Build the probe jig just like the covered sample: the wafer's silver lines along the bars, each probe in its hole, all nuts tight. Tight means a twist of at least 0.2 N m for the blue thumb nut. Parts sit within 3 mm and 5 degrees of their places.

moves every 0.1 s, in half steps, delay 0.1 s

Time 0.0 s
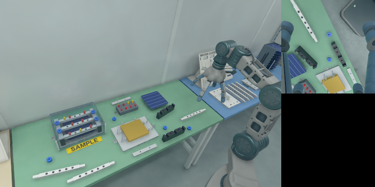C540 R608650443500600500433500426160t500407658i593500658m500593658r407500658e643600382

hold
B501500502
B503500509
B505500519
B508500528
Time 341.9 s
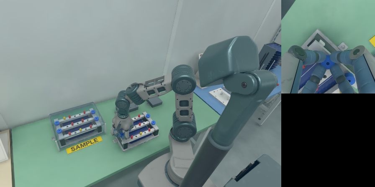C540 R495709405501600500460500591018t500481656i518500656m500519656r481500656e554603398

R498498500500618502500
R498498500500618500500
R498498502500618500500
R498498502500620500500
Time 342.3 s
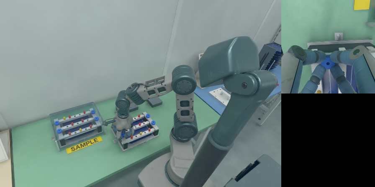C540 R495709405501600500549500587019t500481656i519500656m500519656r480500657e554603398

R500498500500622502500
R502498498500620500500
R502498498500594500500i476500485r533500479
R500500500500548500500
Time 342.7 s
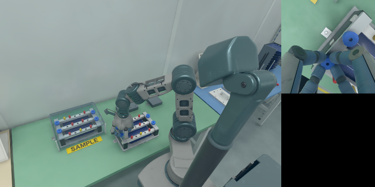C540 R495708405500600500595500531019t500482656i517500655m500520656r480500657e554603398

R500502500500516500500i474500484m499470482r531500481
hold
hold
Rt500509496i486500493m499484492r517500491
Rt500499500i501500500m500500499r500500499
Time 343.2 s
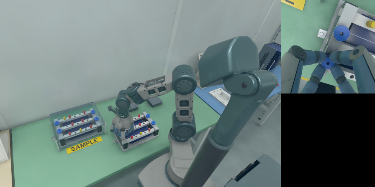C540 R495708405500600500599500512020t500482656i518500655m500520657r479500657e555603398

Rt500498500i502500500m500502500r498500500
Rt500496500i504500500m500503500r497500500
Rt500496500i504500500m500503500r497500500
R502498500
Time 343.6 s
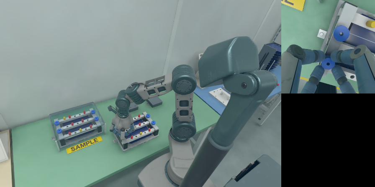C540 R495708405500600500599500511026t500478656i521500656m500524657r476500657e554603398

R502478500
R500458498t500498501i503500501m500502500r499500500
R493440495500490500500t500497501i503500501r499500500
R483430490500476500500t500497501i504500501
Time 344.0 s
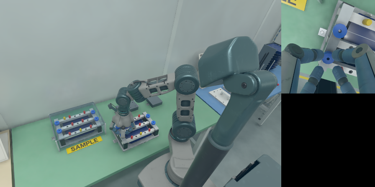C540 R495703405500600500599500511031t500476656i524500656m500526657r474500657e557602398

R472436483500458498500i503500501m500501500r499500500
R463450478500444498500
R457460475500436498500
R456464473500434500500
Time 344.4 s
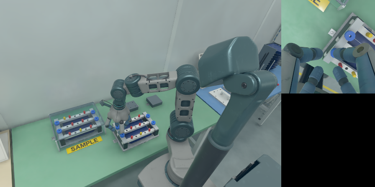C540 R487689401500600500588500548035t500473657i527500657m500527657r473500658e556602396

R456464473500436500500
R461466477500440500500
R468474482500452500500
R478482487500468500500
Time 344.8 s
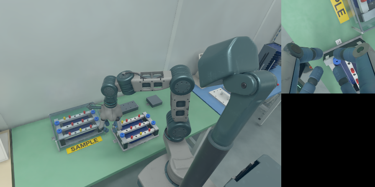C540 R480683396500600500563500578035t500473657i527500657m500527657r473500658e551602396

R489490493500484500500
hold
R500500500
hold
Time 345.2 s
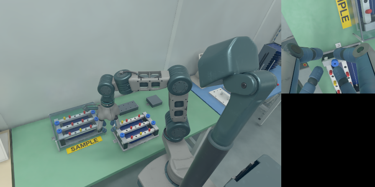C540 R478681395500600500554500584035t500473657i527500657m500527657r473500658e549602395

hold
hold
hold
hold
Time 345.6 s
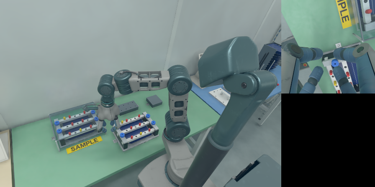C540 R478681395500600500554500584035t500473657i527500657m500527657r473500658e548602395

hold
hold
hold
hold
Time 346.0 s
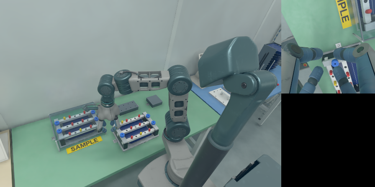C540 R478681395500600500554500584035t500473657i527500657m500527657r473500658e548602395

done
